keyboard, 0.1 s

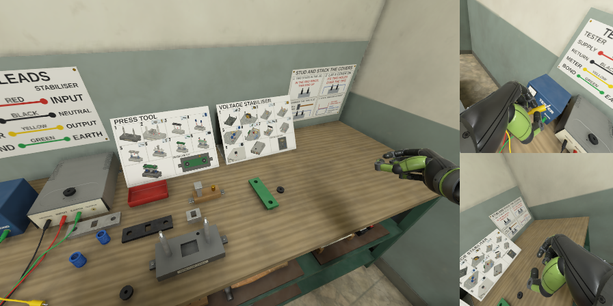R 372 285 360, -50 50 71, 82 1 57, 13, tips 17 27 106, 17 67 108, 7 43 74, -10 41 66, -22 39 60. L -729 398 202, 22 53 82, 98 -8 -21, 1, tips 18 -34 106, 19 -56 108, 7 -45 63, -10 -43 56, -22 -41 51. Base. Camera 601, 0 59 81, 100 0 0

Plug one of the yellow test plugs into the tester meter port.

R> x1 L> a6 f20 w9 k4 q4 x1
